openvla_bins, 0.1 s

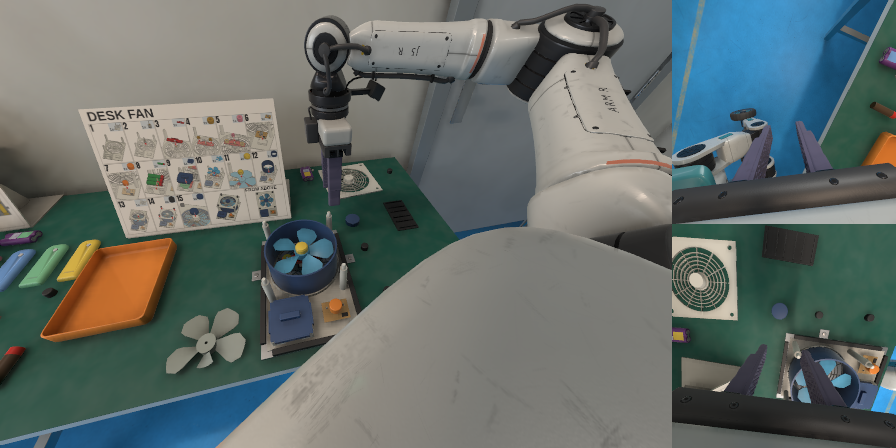R -11 -75 505, 0 70 71, 22 70 -68, 56. L -408 299 141, 0 70 72, -67 -53 52, 40. Base. Head -42 46. Camera 444, 0 -69 -72

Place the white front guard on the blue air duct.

132 113 142 128 128 128 112 128 128 128 128 128 128 79 128 128 128 128 128
